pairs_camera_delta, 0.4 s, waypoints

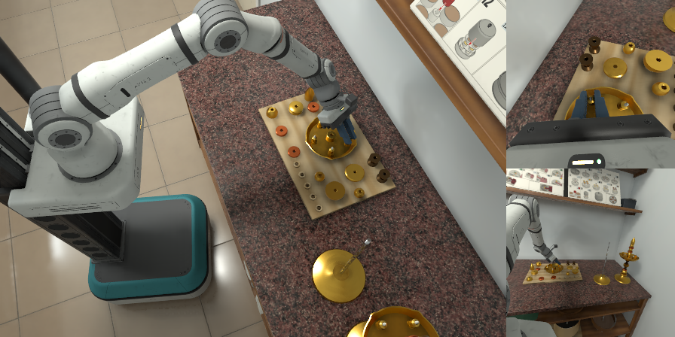R 290 -92 1168, 48 75 45, -71 63 -31, 13. Base. Camera 1060, -2 -45 -89

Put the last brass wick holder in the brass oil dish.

position x=+0 y=+2 z=+4 rotation rx=+0.1 ry=+0.0 rz=+0.0 grip=-7 | base forward=+0 left=+0 turn_left=+0.0
